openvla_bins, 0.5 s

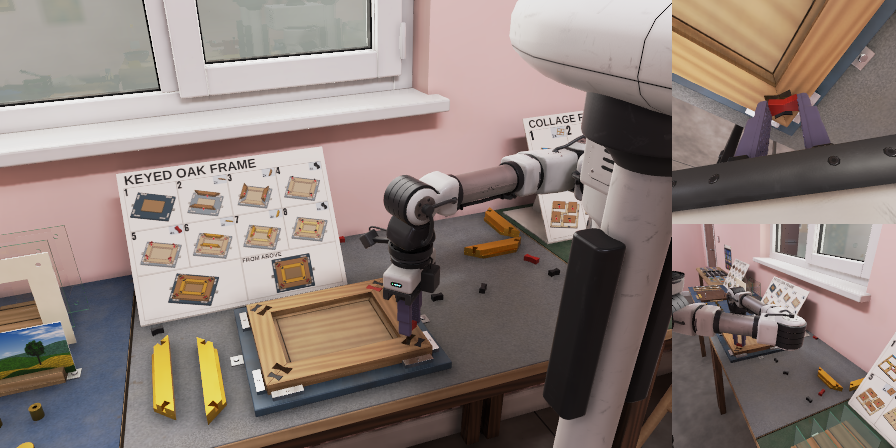R 125 165 896, 5 90 44, 49 -41 77, 29. Base. Camera 613, -5 -90 -44

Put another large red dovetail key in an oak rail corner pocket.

127 132 126 127 126 127 0 128 128 128
